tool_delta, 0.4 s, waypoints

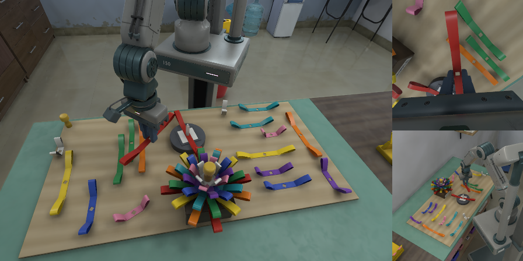R -113 445 383, 0 100 0, -86 0 51, 17. Base. Camera 545, 3 74 68, 100 -4 0

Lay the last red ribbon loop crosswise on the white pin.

R406450485500500556496 B500500500
